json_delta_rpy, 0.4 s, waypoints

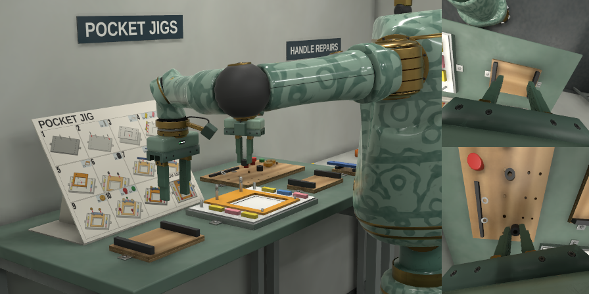R 516 -340 71, 1 0 -100, -100 5 -1, 18. L 487 263 127, 0 0 -100, 35 94 0, 50. Base. Camera -39 1518 479, 31 -93 -19, -95 -32 -2

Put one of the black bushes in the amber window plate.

{"right": {"position": {"x": -5.5, "y": 149.8, "z": 23.1}, "rotation": {"roll": 0.4, "pitch": 0.2, "yaw": 0.0}, "grip": 0.00}, "left": {"position": {"x": 0.2, "y": 0.1, "z": -0.2}}}
